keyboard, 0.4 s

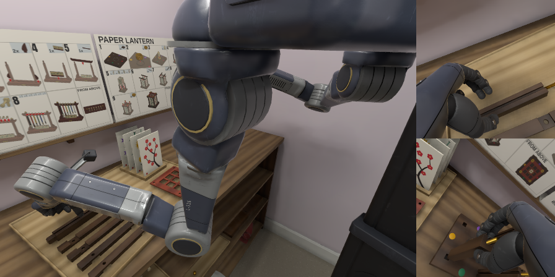R 41 275 813, 0 100 1, -82 -1 57, 17, tips 15 29 124, 24 60 126, 6 61 125, -10 43 56, -22 42 51. L -367 437 448, 15 96 25, 87 -1 -50, 33, tips 15 -23 124, 24 -71 125, 7 -71 125, -10 -40 66, -22 -39 60. Base. Camera 498, 1 41 91, 100 -3 0

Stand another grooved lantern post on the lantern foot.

R> d1 f7 w2 k1 e2 x15 L> d1 f13 w1 x3 thumb 0 -4 0 index 0 1 0 middle -1 2 0 ring 0 0 -1 little 1 0 -1
